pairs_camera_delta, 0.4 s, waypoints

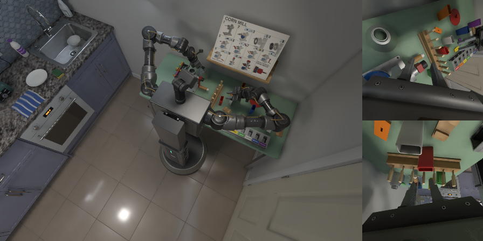R 375 -202 1509, -59 -3 81, -24 96 -15, 32. L 164 -404 1513, 54 48 69, 31 65 -69, 41. Base. Camera 1489, -5 -38 -92

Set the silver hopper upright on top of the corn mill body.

R: position x=+1 y=+1 z=+0 | L: position x=+21 y=-75 z=+137 rotation rx=+14.6 ry=-21.0 rz=-1.0 grip=+20 | base forward=+0 left=+0 turn_left=+0.0
